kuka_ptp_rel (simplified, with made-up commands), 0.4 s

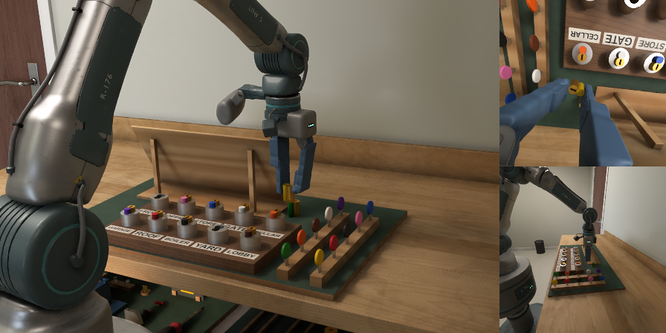R joints -14 26 100 0 54 3, 559 127 94, 0 0 -100, -18 98 0, 24. Torso joints 114. Camera -228 -723 498, 61 74 -30, 76 -65 -5

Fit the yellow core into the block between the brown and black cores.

PTP_REL {A1 -0.39, A2 -2.22, A3 2.76, A4 -0.02, A5 -0.84, A6 -15.54}
GRIP(0.0)
